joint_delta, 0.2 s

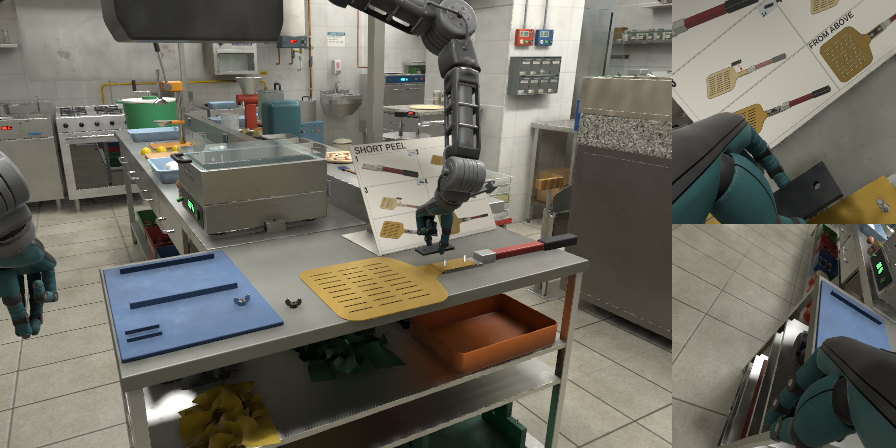R joints 18 64 -53 96 79 -81 -139, 321 -386 135, 18 -3 -98, -93 31 -18, 0, tips 15 42 125, 24 51 126, 7 51 125, -10 41 61. L joints 49 63 -110 85 -94 68 18, 221 463 55, 0 1 -100, 99 -11 0, 19, tips 16 -23 124, 16 -69 125, 6 -45 63, -10 -43 56. Torso joints 668. Base. Camera 1094 -365 484, -81 51 -30, 53 85 -1

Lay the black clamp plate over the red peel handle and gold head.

Rt500504499i499497499m500498499r500500500 L505491506466511515469485t501485497i502514497m500500500r500500500 B500500500
